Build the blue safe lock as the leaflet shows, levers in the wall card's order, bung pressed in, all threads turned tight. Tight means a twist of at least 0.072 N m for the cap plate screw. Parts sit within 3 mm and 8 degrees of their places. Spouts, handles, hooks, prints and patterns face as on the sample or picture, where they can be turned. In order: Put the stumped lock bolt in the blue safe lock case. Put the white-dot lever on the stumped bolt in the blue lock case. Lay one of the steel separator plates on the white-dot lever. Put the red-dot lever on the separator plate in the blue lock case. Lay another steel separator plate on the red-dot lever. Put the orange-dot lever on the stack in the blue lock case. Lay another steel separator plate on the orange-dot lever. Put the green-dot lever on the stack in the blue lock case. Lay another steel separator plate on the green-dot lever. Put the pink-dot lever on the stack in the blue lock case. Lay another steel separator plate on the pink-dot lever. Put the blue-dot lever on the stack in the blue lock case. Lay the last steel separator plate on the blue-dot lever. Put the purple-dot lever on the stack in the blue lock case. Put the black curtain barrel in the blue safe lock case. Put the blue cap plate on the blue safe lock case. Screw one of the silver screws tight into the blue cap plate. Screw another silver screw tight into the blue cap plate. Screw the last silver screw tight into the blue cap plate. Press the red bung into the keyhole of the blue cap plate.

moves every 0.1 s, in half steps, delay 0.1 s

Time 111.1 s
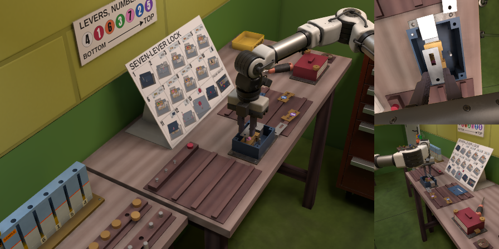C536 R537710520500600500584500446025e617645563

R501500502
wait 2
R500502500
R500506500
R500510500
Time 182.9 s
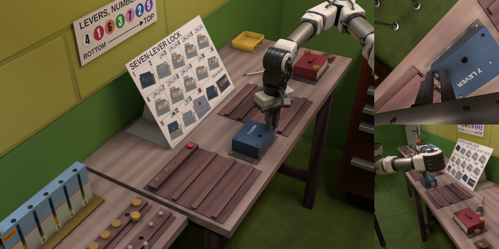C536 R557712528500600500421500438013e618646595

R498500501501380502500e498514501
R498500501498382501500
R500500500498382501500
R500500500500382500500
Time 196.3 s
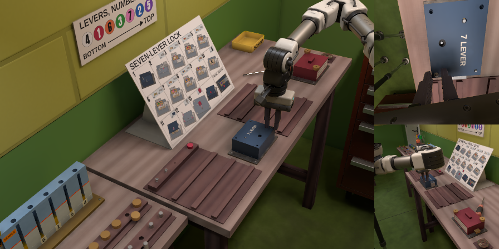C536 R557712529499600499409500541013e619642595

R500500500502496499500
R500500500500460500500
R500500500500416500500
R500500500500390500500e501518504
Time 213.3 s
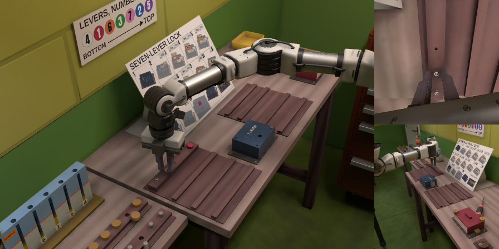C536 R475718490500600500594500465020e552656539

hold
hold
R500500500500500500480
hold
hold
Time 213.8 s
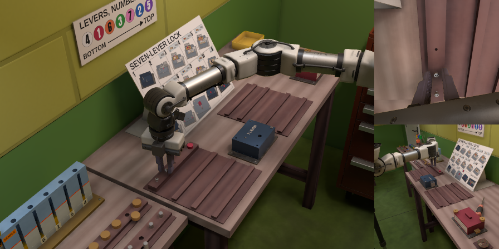C536 R475719490500600500594500465020e552657539

hold
hold
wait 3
R500482500
R503462501500496500500
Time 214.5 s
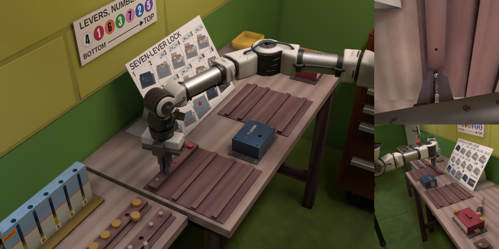C536 R475719490500600500594500465008e552657539

R515438504500480500500
R532428507500458500500
R553440514500432500500
R570462518500412500500
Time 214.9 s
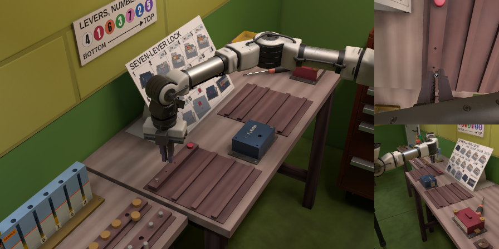C536 R480705491499600500599501486008e555649546

R580484521499402498500
R582494521499400498500e541508567
R585500522499400498500
R584500520499400498500
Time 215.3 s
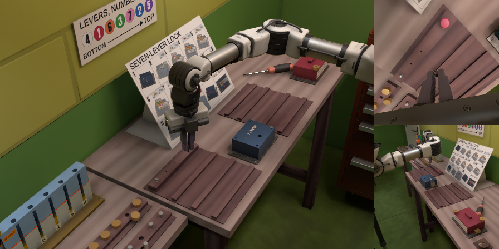C536 R494702495499600500589501545008e561649557

R584500520499400498500
R584502520499400498500
R585502522499400498500
R585500522499398498500
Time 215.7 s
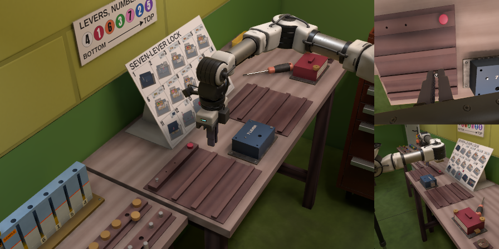C536 R514702500499600500528500596008e573650572

R584502520500400500500
R584506520500402500500
R583512519499406498500
R578518519499416498500
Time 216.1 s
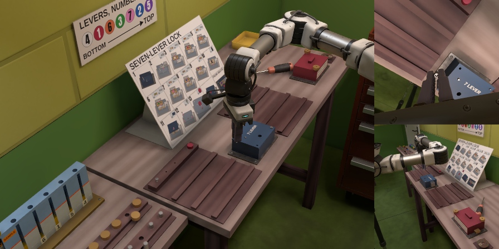C536 R532703505499600500458500591008e584653581

R562520516499446498500
R541518511500474500500
R519512504
R507504500
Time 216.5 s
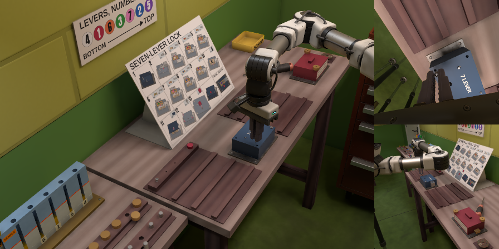C536 R543707508500600500430500571008e591655585

hold
hold
R498502501
R498506501
R499510498
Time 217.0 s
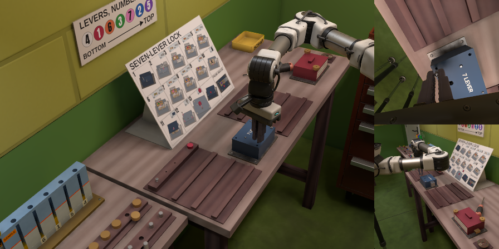C536 R543707508500600500430500571008e591655585

R499510498e497512499
R499510498
R500508500
R501504502
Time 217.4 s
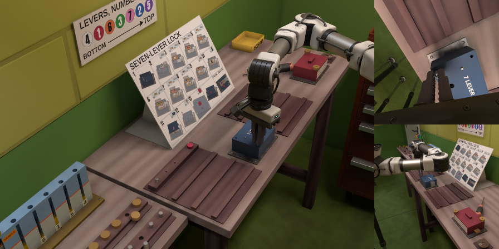C536 R543710507500600500430500571008e590657585

R501504502
R500504500
hold
hold
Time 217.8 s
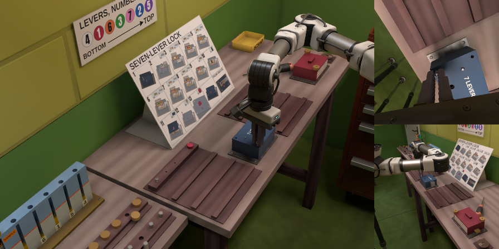C536 R543710508500600500430500571008e591658585

hold
R500502500
R500504500
R500506500
R500506500
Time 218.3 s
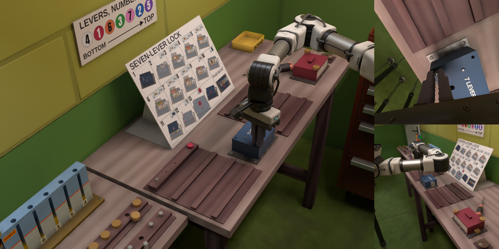C536 R543711508500600500430500571008e590658585

hold
R501502502
hold
hold
R500502500500548500500
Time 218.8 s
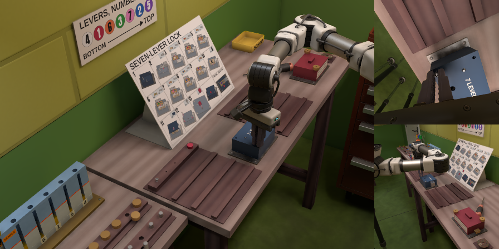C536 R543712507500600500430500571008e591658585

R498502501502596499500
R499502503502620499500
R499502503502622499500e501498502
R499502503502622499500
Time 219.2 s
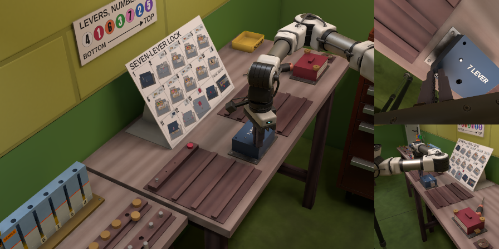C536 R543712507500600500477500597008e591657585

R499502503502622499500
R499502503502622499500e498498501
R499502503502622499500
R499502503502622499500
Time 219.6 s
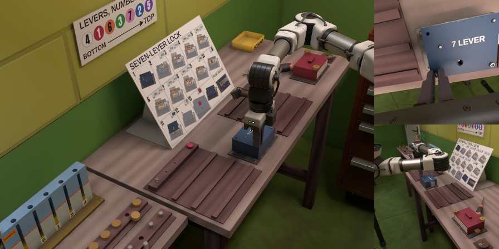C536 R543712507500600499568501573008e591657585

R499502503502622499500e501500502
R499502503502622499500
R499502503502622499500
R499502503503622498500
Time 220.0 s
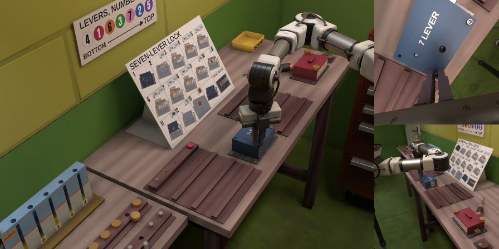C536 R543712507499600499600501494008e591656585

R499502503503624498500e497496499
R501502504502624499500
R502502503502622499500
R502502503502622499500
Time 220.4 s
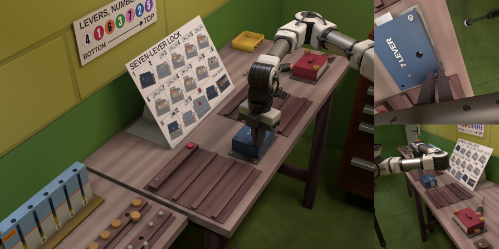C536 R543712507500600500567500426008e591655585

R501502502502622499500e501496502
R501502502502622499500
R501502502501622497500
R501502502501622497500
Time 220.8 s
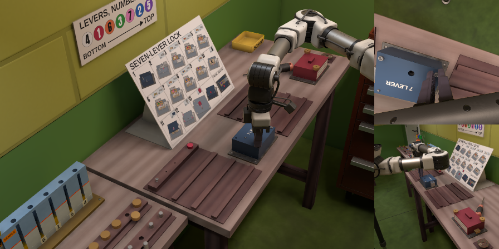C536 R543712507499600500475500403008e591653585

R501502502501622497500e499498498
R501502502503622498500
R501502502503622498500
R501502502502622499500
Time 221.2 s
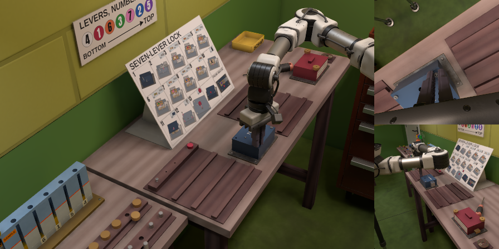C536 R543712507500600500410500457008e591652585

R501502502502614499500
R501502502501572497500
R501502502499528498500
hold
